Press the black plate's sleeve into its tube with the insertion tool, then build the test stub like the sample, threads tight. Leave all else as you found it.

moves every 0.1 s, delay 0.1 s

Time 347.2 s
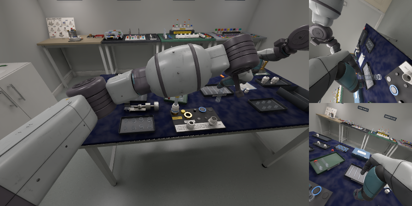C540 R613581399474597496485500599038t521518653i521598654m508554593e662533265 L581580373490578561403506476004t523459653i524426655m509445578e451565327 E499540

L502533500500501499500e497518496
L500520500
L500510500
Lt500488497
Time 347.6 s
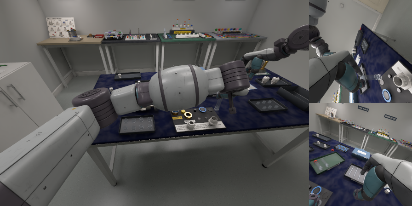C540 R613581399475597496485500599038t521518653i521598654m508554593e662533265 L583594373492578563403507479004t523459653i524426655m509445578e451573325 E499540

hold
hold
L499501500
hold
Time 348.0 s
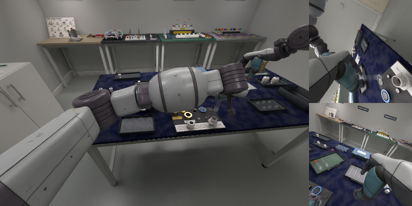C540 R613581399475597496485500599038t521518653i521598654m508554593e662533265 L583595373492578563403507479004t522459653i524426655m509445578e451573325 E499540

L499501500
hold
hold
hold
L500509500500500503500
